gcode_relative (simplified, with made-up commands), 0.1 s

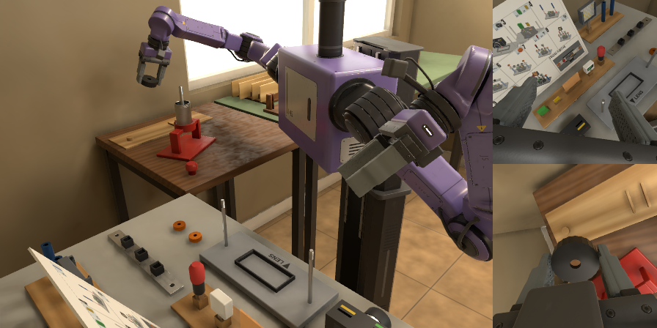R 475 -505 222, 33 -21 -92, -93 -23 -28, 59. L 259 489 294, 79 -11 -60, -36 -87 -32, 94. Base. Camera 541 941 577, -24 -86 -44, -96 29 -4

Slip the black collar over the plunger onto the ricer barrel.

T1 G91 G1 X-12.4 Y18.7 Z10.9 A0.7 B3.0 C3.6 S54.9
